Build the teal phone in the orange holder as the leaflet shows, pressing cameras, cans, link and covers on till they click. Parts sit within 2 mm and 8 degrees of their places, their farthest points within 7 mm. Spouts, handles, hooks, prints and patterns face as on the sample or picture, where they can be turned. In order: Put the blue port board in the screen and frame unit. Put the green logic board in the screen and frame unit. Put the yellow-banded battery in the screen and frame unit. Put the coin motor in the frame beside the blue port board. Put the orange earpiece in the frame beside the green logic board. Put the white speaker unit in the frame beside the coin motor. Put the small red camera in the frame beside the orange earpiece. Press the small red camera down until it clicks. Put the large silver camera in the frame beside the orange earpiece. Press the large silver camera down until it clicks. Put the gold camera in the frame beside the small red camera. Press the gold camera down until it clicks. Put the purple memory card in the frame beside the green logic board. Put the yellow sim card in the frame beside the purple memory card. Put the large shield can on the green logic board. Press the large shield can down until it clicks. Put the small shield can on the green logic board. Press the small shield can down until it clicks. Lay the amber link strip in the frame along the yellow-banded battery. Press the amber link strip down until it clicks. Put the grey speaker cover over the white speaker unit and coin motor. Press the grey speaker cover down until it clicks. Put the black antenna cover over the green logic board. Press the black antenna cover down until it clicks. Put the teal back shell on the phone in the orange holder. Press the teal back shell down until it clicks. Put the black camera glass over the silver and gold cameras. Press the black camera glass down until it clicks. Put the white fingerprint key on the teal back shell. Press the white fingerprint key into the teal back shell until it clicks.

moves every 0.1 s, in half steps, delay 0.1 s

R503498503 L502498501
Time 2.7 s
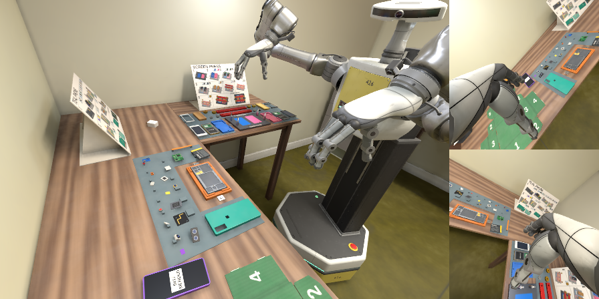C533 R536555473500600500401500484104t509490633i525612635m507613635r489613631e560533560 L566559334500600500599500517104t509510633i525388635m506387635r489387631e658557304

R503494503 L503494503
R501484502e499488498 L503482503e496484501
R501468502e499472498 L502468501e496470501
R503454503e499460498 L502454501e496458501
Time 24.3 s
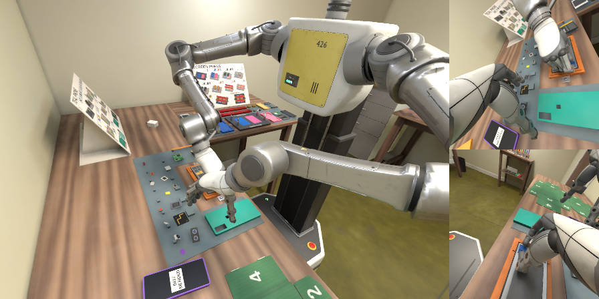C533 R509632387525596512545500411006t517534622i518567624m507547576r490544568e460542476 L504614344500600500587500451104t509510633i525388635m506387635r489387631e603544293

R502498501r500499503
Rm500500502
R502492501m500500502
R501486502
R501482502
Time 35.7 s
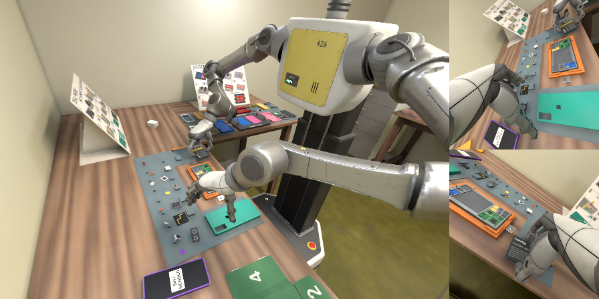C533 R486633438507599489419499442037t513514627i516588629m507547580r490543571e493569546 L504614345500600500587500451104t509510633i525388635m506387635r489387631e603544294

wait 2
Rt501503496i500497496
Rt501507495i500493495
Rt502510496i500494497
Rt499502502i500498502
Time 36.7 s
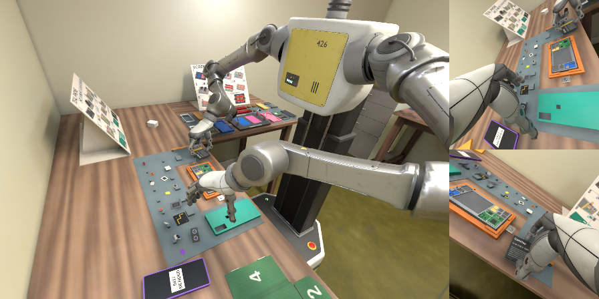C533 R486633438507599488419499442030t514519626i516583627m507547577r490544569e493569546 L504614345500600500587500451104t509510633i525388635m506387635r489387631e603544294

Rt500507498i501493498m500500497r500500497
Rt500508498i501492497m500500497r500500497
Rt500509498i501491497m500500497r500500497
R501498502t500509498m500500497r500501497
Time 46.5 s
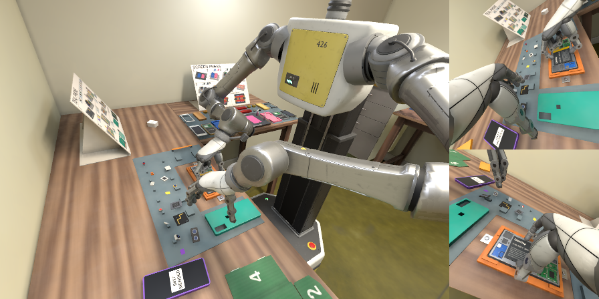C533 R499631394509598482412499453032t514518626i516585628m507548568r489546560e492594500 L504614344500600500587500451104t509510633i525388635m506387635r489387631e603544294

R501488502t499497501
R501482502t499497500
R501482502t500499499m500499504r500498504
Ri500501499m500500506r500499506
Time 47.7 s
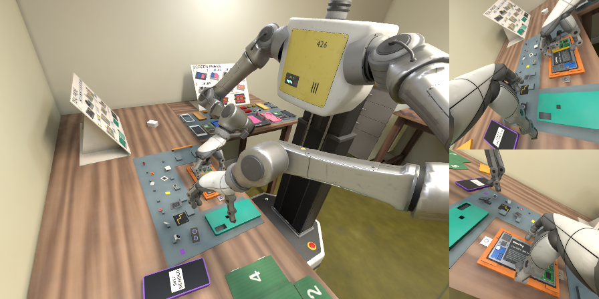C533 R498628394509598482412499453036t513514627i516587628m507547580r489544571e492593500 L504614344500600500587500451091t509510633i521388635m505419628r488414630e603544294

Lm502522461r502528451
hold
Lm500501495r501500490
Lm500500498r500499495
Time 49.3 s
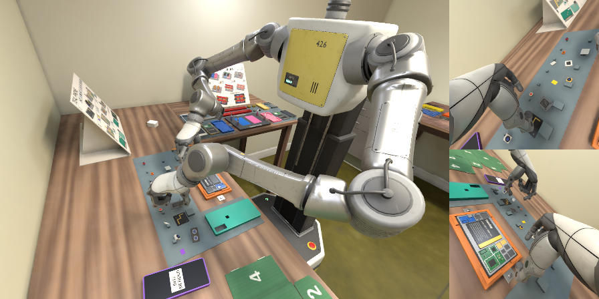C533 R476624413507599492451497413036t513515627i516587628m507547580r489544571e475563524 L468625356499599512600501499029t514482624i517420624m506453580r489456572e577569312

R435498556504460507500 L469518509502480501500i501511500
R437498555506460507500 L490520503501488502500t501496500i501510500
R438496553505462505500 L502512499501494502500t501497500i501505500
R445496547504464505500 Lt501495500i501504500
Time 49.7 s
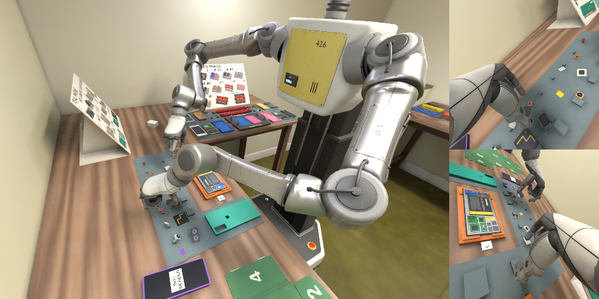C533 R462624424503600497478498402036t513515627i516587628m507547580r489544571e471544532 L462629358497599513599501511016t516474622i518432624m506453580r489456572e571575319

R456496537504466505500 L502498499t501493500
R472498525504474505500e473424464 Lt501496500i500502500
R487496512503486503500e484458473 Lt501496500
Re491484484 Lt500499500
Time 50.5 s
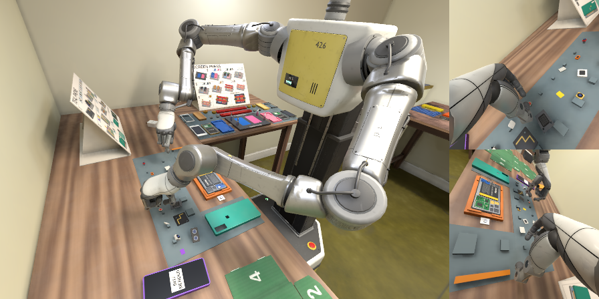C533 R454624432500600500500500400036t513515627i516587628m507547580r489544571e466524528 L462629358497599514599502512005t517466622i519436623m507454580r489456571e572577320

Lt500499500i500499500m500499500r500500501
R506500498 Lt500499500i500501500
R507500496 Lt500500501i500498501r500500501
R505498496 Lm500500501
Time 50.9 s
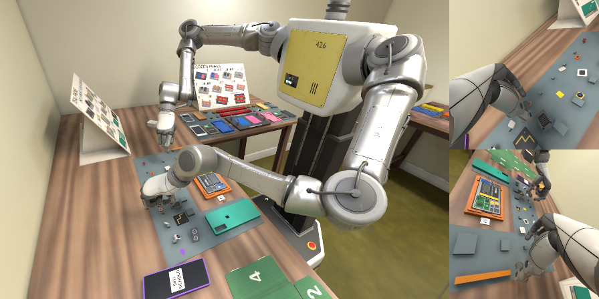C533 R454624431500600500500500400036t513515627i516587628m507547580r489544571e466524528 L462629358497599514599502512004t517464622i519436624m507453580r489456572e572577320

hold
hold
L502500499
L501510502
L501522502
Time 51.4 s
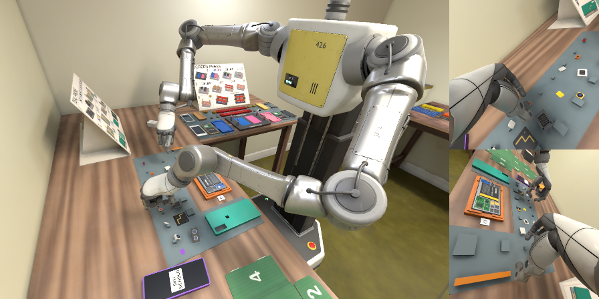C533 R454624431500600500500500400036t513515627i516587628m507547580r489544571e466524528 L462630358497599514599502512004t517464622i519435624m507453580r489456572e572577320

L501526502
L501520502e499504511
L502514501e498502507
L502510501e498502507
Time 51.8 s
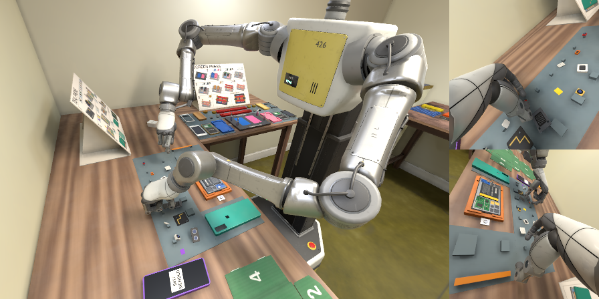C533 R454624431500600500500500400036t513515627i516587628m507547580r489544571e466524528 L462635358497599514599501512004t517464622i519435624m507453580r489456572e572579322

Le497504505
hold
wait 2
Lt501497500i500504500
Lt501495500i500505500
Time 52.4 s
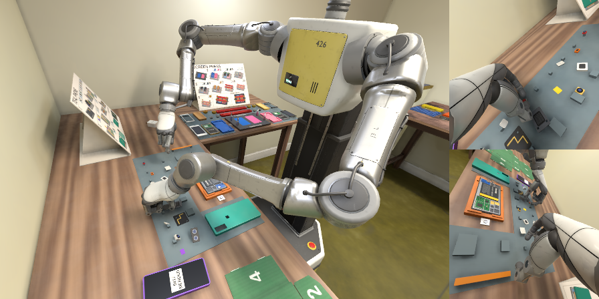C533 R454624431500600500500500400036t513515627i516587628m507547580r489544571e466524528 L462636359497599514599502512004t517464622i519435624m507453580r489456572e572579322

Lt501495500i500505500
Lt501495500i501506500
Lt500499500i500502499
Lt500497498i500504497m500500498r500500498
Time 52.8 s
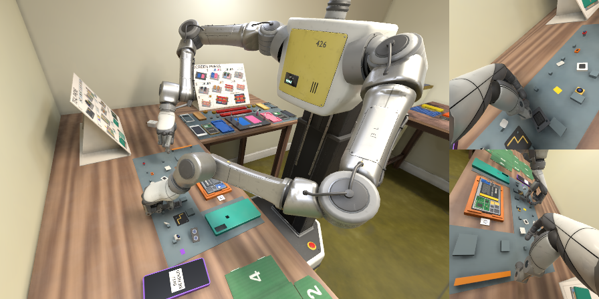C533 R454624431500600500500500400036t513515627i516587628m507547580r489544571e466524528 L462636359497599514599502512000t518460623i519439625m507453580r489456572e572579322

Lm500500497r500500497
Li501503498m500500496r500500497
Lm500500497r500500497
Lm500500497r500500497
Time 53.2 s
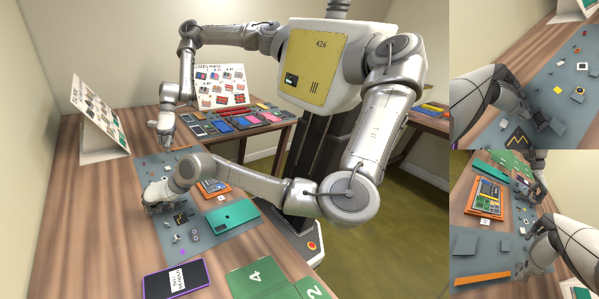C533 R454624431500600500500500400036t513515627i516587628m507547580r489544571e466524528 L462636359497599514599502512000t518461622i519439624m507453577r489456569e572579322

hold
L502494499
L502486499
L504474499499496502500
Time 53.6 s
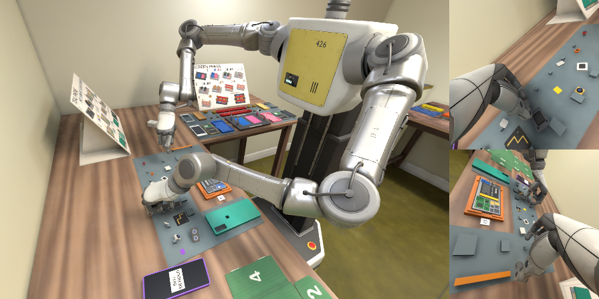C533 R454624431500600500500500400036t513515627i516587628m507547580r489544571e466524528 L462636359497599514599502512000t518461622i519439624m507453575r489456566e572579322

L509462502501492502500
L529462515500484500500
L557470532500478500500
L580484548500474500500e541538511
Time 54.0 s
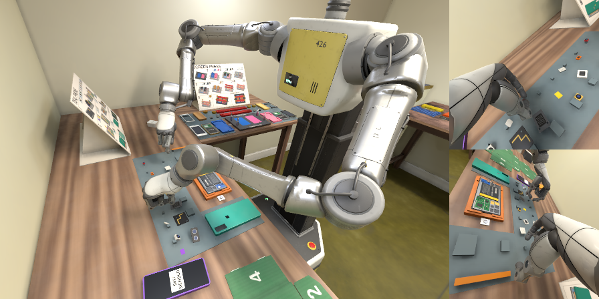C533 R454624431500600500500500400036t513515627i516587628m507547580r489544571e466524528 L463630359495599514599503516000t518461622i519439624m507453575r489456566e573579321

L592492555499472498500e545544519
L597498556499470498500e545550529
L597502558499470498500e544554540
L595502558499470498500e542552544
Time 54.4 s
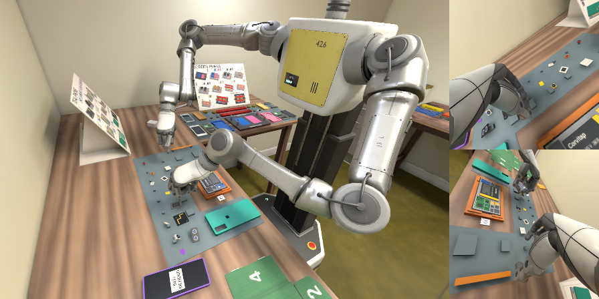C533 R454624431500600500500500400036t513515627i516587628m507547580r489544571e466524528 L481627370493599512593503537000t518461622i519439624m507453575r489456566e583588325

L590500556499472498500e536548546
L575504545499476498500e528540542
L555508532499484498500
L533514522499490498500
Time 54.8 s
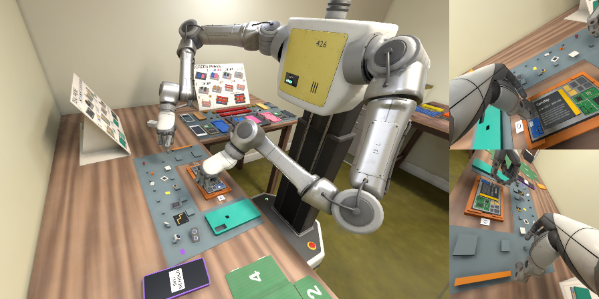C533 R454624431500600500500500400036t513515627i516587628m507547580r489544571e466524528 L499627381490599510584503555000t518461622i519439624m507453575r489456566e592598334

L517516510500492500500
L507514502
hold
hold
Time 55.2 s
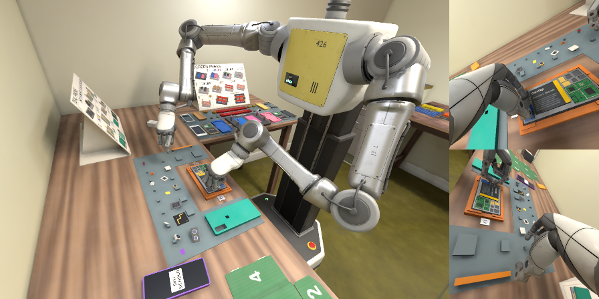C533 R454624431500600500500500400036t513515627i516587628m507547580r489544571e466524528 L503630384490599510580502560000t518461622i519439624m507453575r489456566e595602338

hold
L502502501
L502506501
L502508499
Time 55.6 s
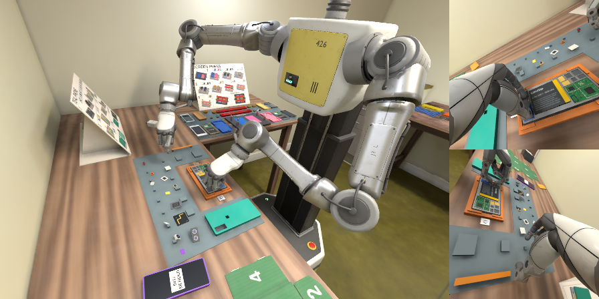C533 R454624431500600500500500400036t513515627i516587628m507547580r489544571e466524528 L503631384490599510580502560000t518461622i519439624m507453575r489456566e595602338

L502508499
hold
hold
hold
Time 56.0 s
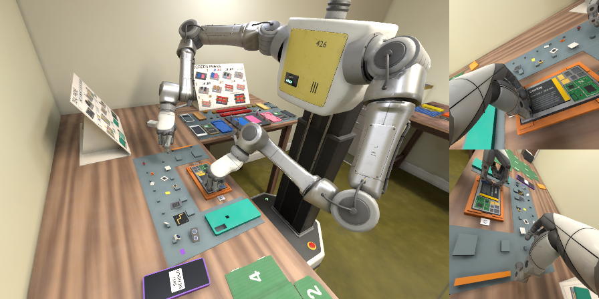C533 R454624431500600500500500400036t513515627i516587628m507547580r489544571e466524528 L503632384490599510580502559000t518461622i519439624m507453575r489456566e595602338

Lt501498500i500502500
Lt500501500i500501500
Li500499500
L502500499
Lt500502500i500498500
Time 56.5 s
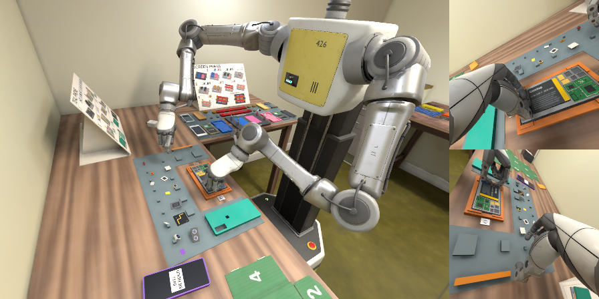C533 R454624431500600500500500400036t513515627i516587628m507547580r489544571e466524528 L503632384490599510580502559000t518461622i519439624m507453574r489456566e595602338

Li500497500
Lt500501500
hold
L502496499
L502490499i499499500
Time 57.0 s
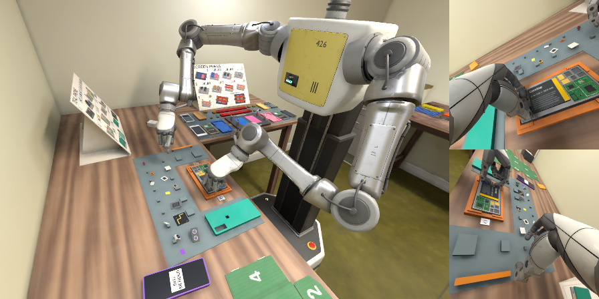C533 R454624431500600500500500400036t513515627i516587628m507547580r489544571e466524528 L503632384490599510580502559002t517463622i520436624m507453574r489456566e595602338

L502484499m500500502r500500501
L502480499m500500503r500500503
L502484499m500501503r500500504
Lm500500502r500500504
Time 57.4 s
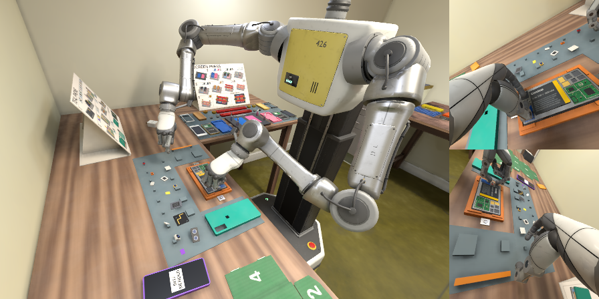C533 R454624431500600500500500400036t513515627i516587628m507547580r489544571e466524528 L503630384490599510580502560003t517463622i519435624m507453576r489456567e594602338

Lm500500502
Lm500499502
hold
R499500490500496500500t501503497i501497497 L502492499500508500500m500499502
R492500473501490496500t502507496i501493496 L502482499498524499500m500500501e492476465
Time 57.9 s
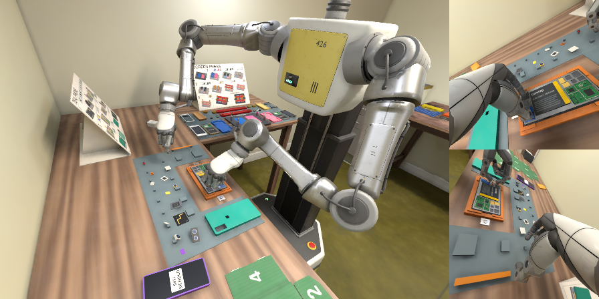C533 R454624431500600500500500400036t513515627i516587628m507547580r489544571e466524528 L503629384490599510580502559003t517463622i519435624m507453579r489456571e594602338

R486500458500486494500t502509496i501491496 L502476491496530499500e492466450
R481500455501484496500t502508498i501490498e467444397 L503482481496526499500e495476468
R480500458501486498500t501506499i501491499e477464411 L504486476498522501500e507472459
R484496459501486498500i501490500e486502442 L505488480500520500500e508466456
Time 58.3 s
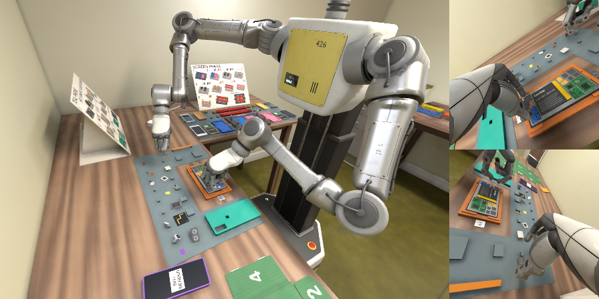C533 R451625424503600500509499400023t515523622i517577624m507547580r489544571e460516513 L503626382492599508589503545003t517463622i519435624m507453580r489456571e594597331

R484498450503482495500t500503500i500495500e492548463 L503488472498522501500e505474474
R474502430502474491500t501505500i501495500e494584450 L503492458496530499500e519452443
R469504417501470487500t501508500i500496500e496592426 L503496445496538499500e524430423
R473506425501472489500t501505500 L503498437496540499500e526422424
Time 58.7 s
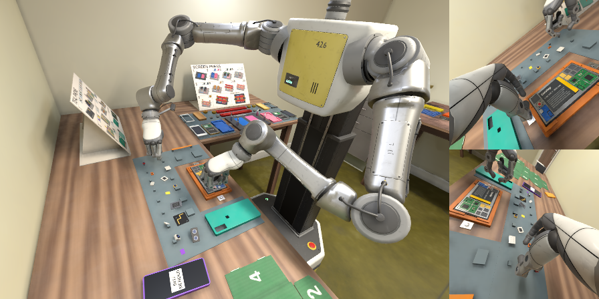C533 R446625413507600502523500403014t516528622i518569624m507547580r489544571e458523502 L503624376494600507596503528003t517463622i519435624m507453580r489456571e597590322

R483514447500478494500t501504500i500498500 L503500437498540499500
R492516473499486496500i500498499 L504496439496540499500
R500518494499492498500t500500501i500499500 L504496441496540499500
R501510502t500501500i500499500 L504498441496540499500
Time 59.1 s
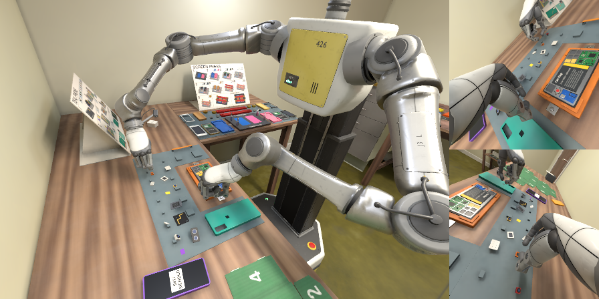C533 R442628401513599503538498408006t517534622i518566624m507547580r489544571e458536489 L504624363497600505600503499003t517463622i519435624m507453580r489456571e602575307

Rt500504499i500496499m500500499r500500499 L502498441496540499500
Rt500502500i500501500m500500501r500499500 L502498441496540499500
R502498501i500501500m500500501 L502498448496540499500
L503498460496538499500
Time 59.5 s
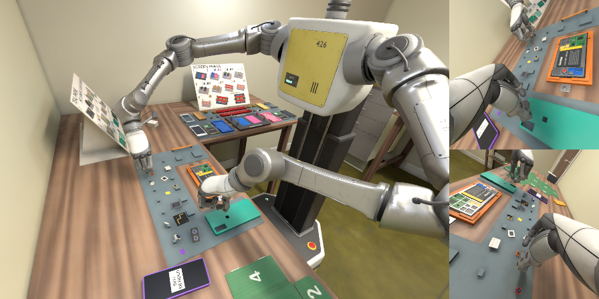C533 R442630401514599503540498408003t517536622i519564623m507547579r489544571e459537488 L504624352499600502597502474003t517463622i519435624m507453580r489456571e604558298

L501496475498532499500
Rr500501500 L501496489
L502498499500506500500
hold
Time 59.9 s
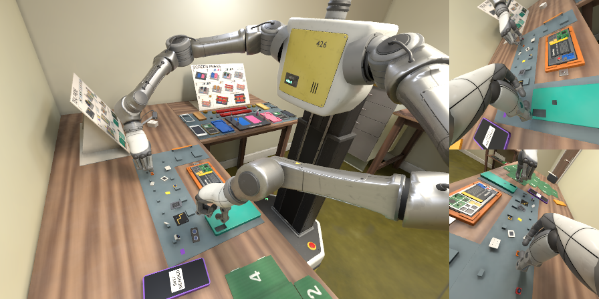C533 R442630401513599504539498408004t517536623i519566624m507547580r489543571e459537488 L504624344500600500587500451003t517463622i519435624m507453580r489456571e601546294

L502498501
hold
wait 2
R501498504 L501498504
hold
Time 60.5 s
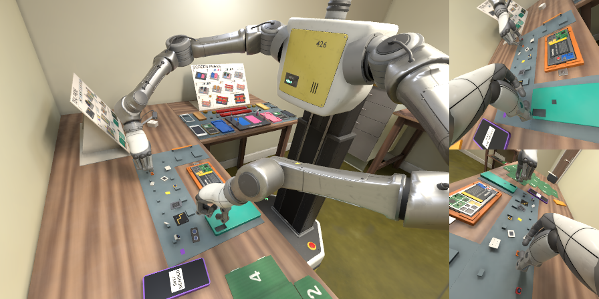C533 R442630401513599503539498408004t517536623i519566624m507547580r489544571e459537488 L504624344500600500587500450003t517463622i519435624m507453580r489456571e601546294

hold
hold
R502510501
R505522503
R505526503
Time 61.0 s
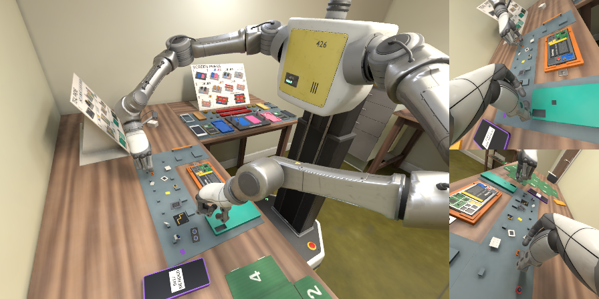C533 R442630401513599503539498408004t517536623i519566624m507547580r489544571e459538488 L504624345500600500587500450003t517463622i519435624m507453580r489456571e601546294

R505520503
R505516503500498500500
R505510503
R502504501500500500500
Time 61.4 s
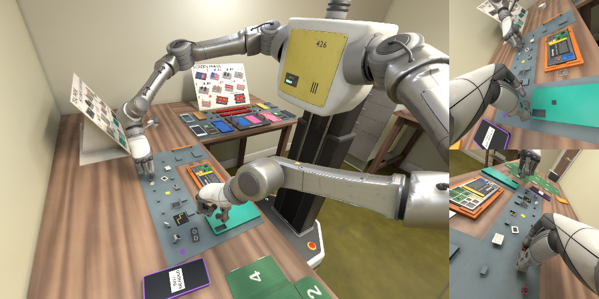C533 R442635402514599504540498408004t517536623i519566624m507547580r489544571e460541487 L504624345500600500587500450003t517463622i519435624m507453580r489456571e601546294

hold
hold
hold
Rt501504500i500497500
Rt501505500i500495500
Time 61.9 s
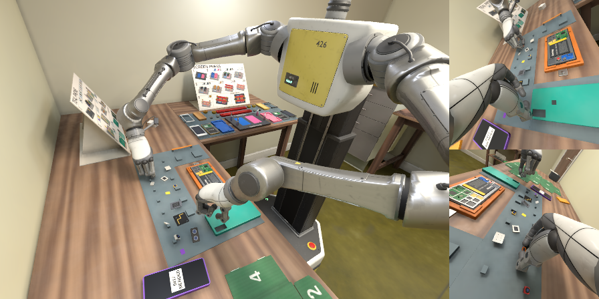C533 R443636402514599504540498408004t517536623i519566624m507547580r489544571e460542487 L504624345500600500587500450003t517463622i519435624m507453580r489456571e601546294

Rt501505500
Rt501505500i501495500
Rt500503499i500498499m500500499r500500499
Rt500503498i500497498m500500497r500500497
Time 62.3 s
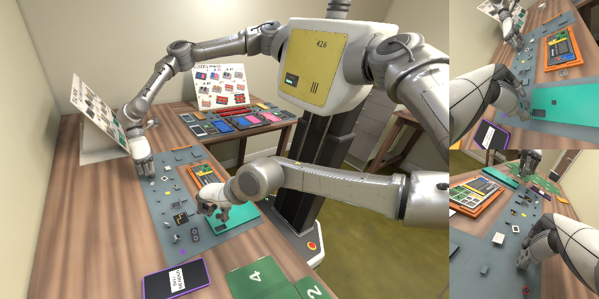C533 R443636402514599504540498408000t518540623i519563624m507547580r489544571e460542487 L504624345500600500587500450003t517463622i519435624m507453580r489456571e601546294

Rm500500496
Rr500500497
Rm500500497r500500497 L501498502
hold
hold
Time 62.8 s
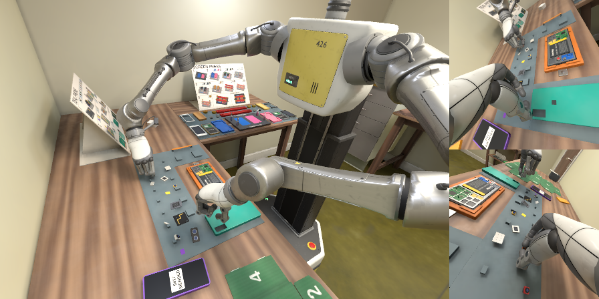C533 R443636402514599504540498408000t518540622i519563624m507547576r489544568e460542487 L504624345500600500587500450003t517463622i519435624m507453580r489456571e601546294

R501490502
R501480502
R504468501e497478503
R514462504e494470508
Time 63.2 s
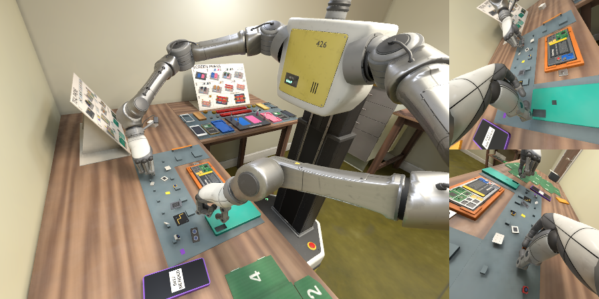C533 R442634402514599504540498408000t518540622i519563624m507547575r489544566e459541487 L504624345500600500587500450003t517463622i519435624m507453580r489456571e601546294

R541464511e494464524
R569474516e495464533
R589486523e496464530
R598494524
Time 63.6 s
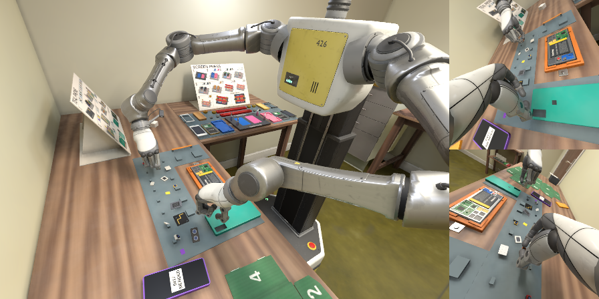C533 R448628403513599504540498408000t518540622i519563624m507547575r489544566e458533493 L504624345500600500587500450003t517463622i519435624m507453580r489456571e601546294

R600498524
R598500524e497468505
R594500524e496456493
R585500522e497460480
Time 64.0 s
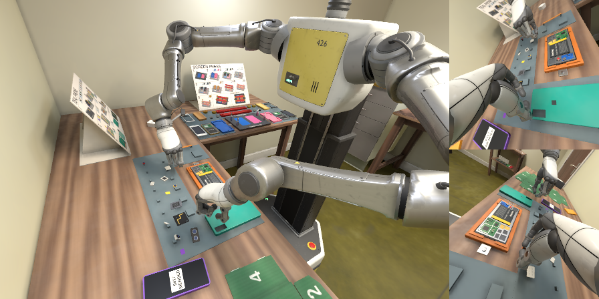C533 R470627408513599504540498408000t518540622i519563624m507547575r489544566e457524497 L504624345500600500587500450003t517463622i519435624m507453580r489456571e601546294

R567504517e499482488 Le494496500
R549508511e501516504
R527512507
R512514505
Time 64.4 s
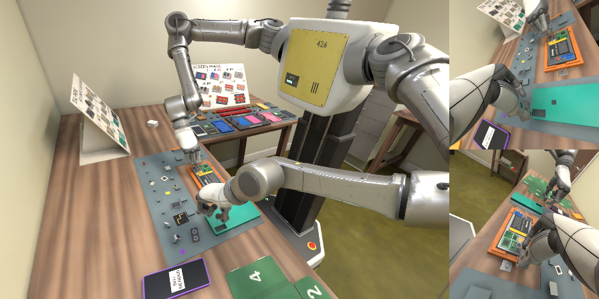C533 R484628412513599504540498408000t518540622i519563624m507547575r489544566e457519495 L504624345500600500587500450003t517463622i519435624m507453580r489456571e601546294

hold
hold
hold
R504500501
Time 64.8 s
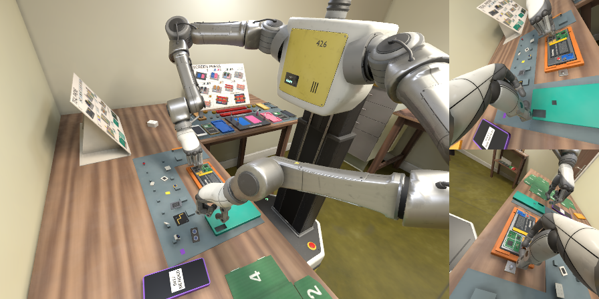C533 R485630412514599504540498408000t518540622i519563624m507547575r489544566e457522496 L504624345500600500587500450003t517463622i519435624m507453580r489456571e601546294

hold
hold
R502502501
R505504503500498500500
